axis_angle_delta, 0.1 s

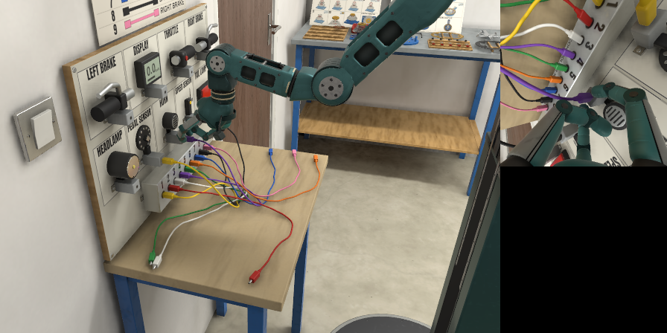R 655 0 988, 66 1 -75, 75 0 66, 33, tips 0 29 105, 20 11 147, -19 11 146. Base. Camera 196 970 1511, 25 -83 -50, -96 -29 0

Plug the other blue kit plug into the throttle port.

position: -0.2 0.0 0.1; gripper: 3.3; thumb: 0.0 0.0 0.2; index: -0.1 -0.1 0.3; middle: 0.1 -0.1 0.3
base: 0.0 0.0 0.0
